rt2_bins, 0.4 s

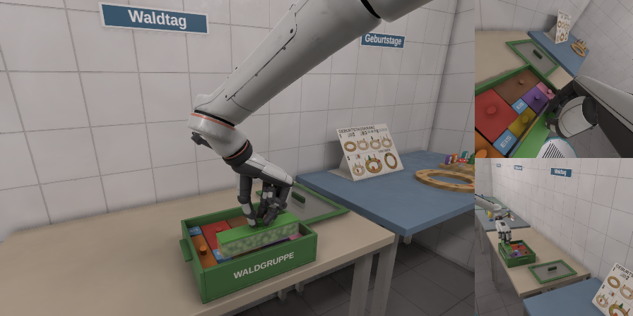R 582 104 1025, -1 4 -100, 31 -95 -4, 10, tips 22 51 177, 34 81 178, 9 83 178, -15 61 79, -31 59 72. Base. Camera 108 294 1329, 92 -27 -27, -29 -96 -3

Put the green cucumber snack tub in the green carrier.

0 126 128 105 129 128 128 255 128 128 128 128 128 128 128 127 127 128 128 128 128 128 128 128 128 128
